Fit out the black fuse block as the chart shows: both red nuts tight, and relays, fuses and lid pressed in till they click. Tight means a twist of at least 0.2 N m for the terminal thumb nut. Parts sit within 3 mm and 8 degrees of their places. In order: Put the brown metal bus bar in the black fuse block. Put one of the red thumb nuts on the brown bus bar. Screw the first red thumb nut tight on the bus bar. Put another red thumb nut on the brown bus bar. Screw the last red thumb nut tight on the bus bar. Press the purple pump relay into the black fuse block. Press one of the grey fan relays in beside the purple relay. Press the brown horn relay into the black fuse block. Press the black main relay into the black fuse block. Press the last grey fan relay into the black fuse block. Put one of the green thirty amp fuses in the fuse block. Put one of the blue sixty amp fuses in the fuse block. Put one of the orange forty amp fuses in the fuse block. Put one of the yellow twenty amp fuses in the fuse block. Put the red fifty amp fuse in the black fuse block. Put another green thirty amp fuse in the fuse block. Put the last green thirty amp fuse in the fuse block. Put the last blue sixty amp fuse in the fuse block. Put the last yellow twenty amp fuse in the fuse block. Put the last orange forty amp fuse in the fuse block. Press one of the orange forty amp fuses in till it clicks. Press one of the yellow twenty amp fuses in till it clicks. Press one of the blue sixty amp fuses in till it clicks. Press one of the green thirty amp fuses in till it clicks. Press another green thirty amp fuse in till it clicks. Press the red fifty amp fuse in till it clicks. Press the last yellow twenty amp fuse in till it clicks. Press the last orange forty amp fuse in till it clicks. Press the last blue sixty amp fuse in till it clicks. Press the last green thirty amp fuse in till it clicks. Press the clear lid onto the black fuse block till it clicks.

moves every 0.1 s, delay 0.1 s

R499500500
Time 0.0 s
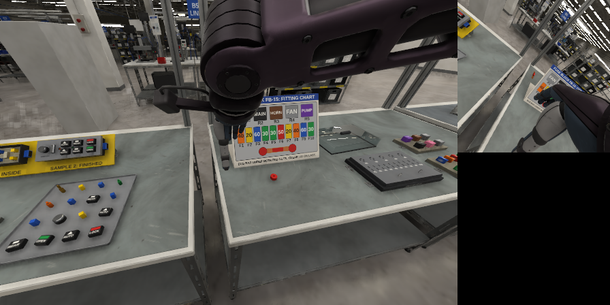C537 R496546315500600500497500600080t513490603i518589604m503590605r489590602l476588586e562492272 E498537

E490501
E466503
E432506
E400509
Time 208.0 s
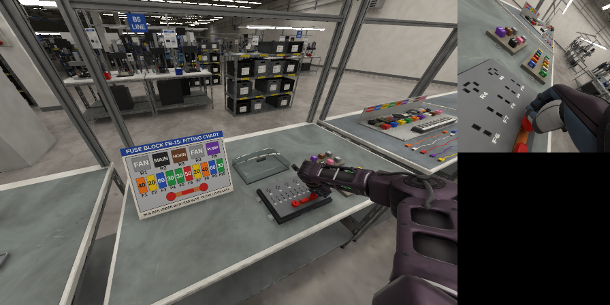C536 R591636359500600501597500525000t526546595i519549603m506550604r491536547l482535542e590562295 E486535

R495498495500521500500e484493516
R495498495500517500500e486496514
Rt491507497m497485493e493498507
Rt491509495i497487495m497483492
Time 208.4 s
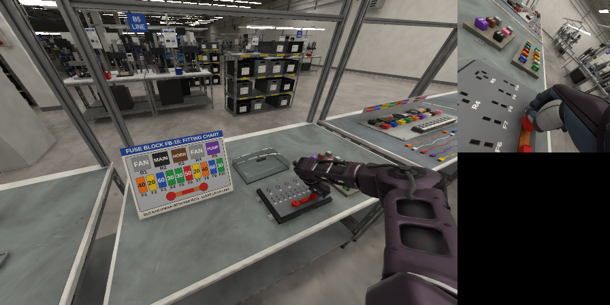C536 R591636359501600500600499503000t526545597i520549604m507552605r491536547l482535542e585560300 E486535

hold
R496498495t494508496i498487495
R498496497t493499501i500494498m500491496r500500501l500500501
R502492499t491480507i501507501m500505500r500499503l501499503
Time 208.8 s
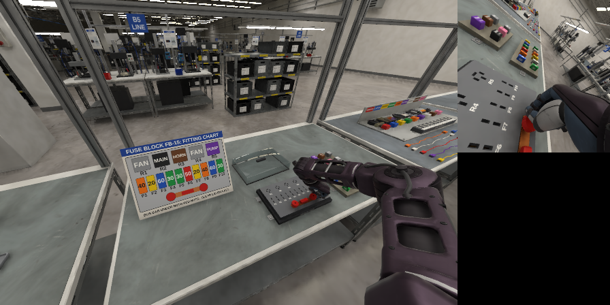C536 R591636359500600500600500503000t525546597i519548604m505550605r491536547l482535542e585560300 E486535

R502485501500500500500t490468507i501517501m501516500r500497506l501498506
R502481501500499500500t489467507i501517501m500519501r500498507l500499504
R505483500500495500500t492475503m500513501l500499502
R509486501500491500500t496491500l500500501
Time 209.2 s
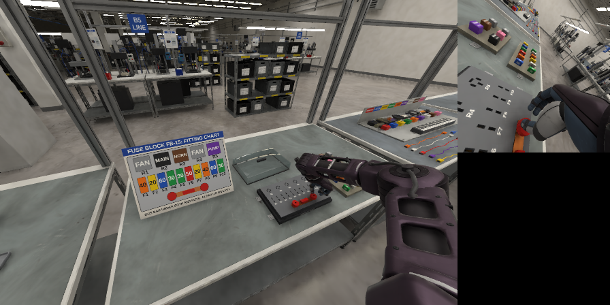C535 R594630361500600500600500504035t515517605i520563605m505564605r492534553l482533547e588558299 E486535

R513492501500487500500l500500501
R514496501500483500500t500501500r500500501
R514499498500482500500t500501500l500500501
R512499493500482500500
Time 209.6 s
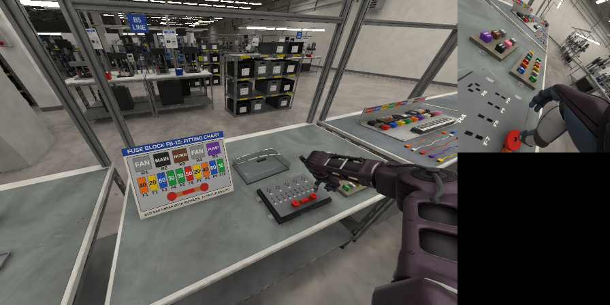C536 R599627361500600500597500525042t512512604i520566605m505567606r492534555l482533548e594557293 E486535

R509499485500482500500
R506499478500482500500l501500501
R502500469500482500500
R498499462501482500500
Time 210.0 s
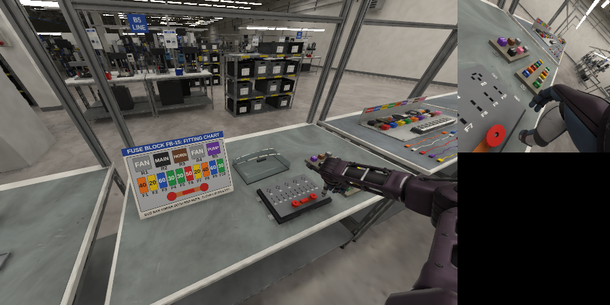C536 R603627354501600500587500550041t512512604i520566605m505567606r492534556l482533549e603558279 E486535

R495499458501483501500
R495499458500484501500
R495500466499487500500
R496500475500491500500e506508469
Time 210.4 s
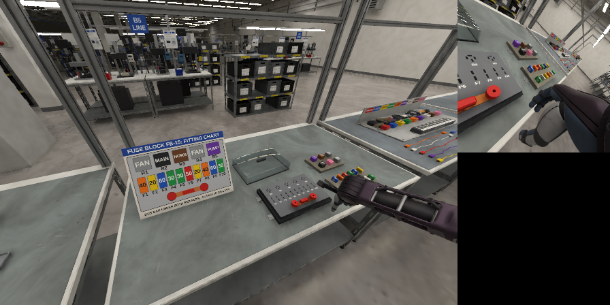C535 R602627337500600501572500570041t512512604i520566605m505567606r492534556l482533550e610561259 E486535

R498500487500495500500
hold
hold
R498500501
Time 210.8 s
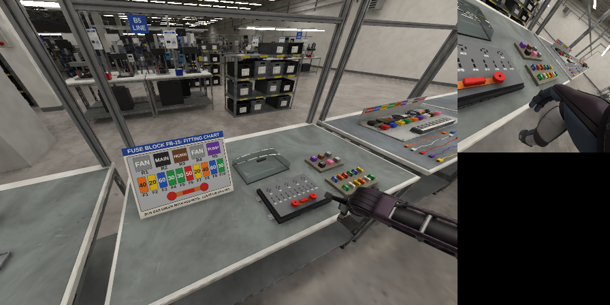C535 R601627332500600501567499574041t512512604i520566605m505567606r492534556l482533550e611562255 E486535

hold
Rt500498501i499504501m500496498
Rt500491501i497511501m499482489
Rt500483500i495518500m499472473
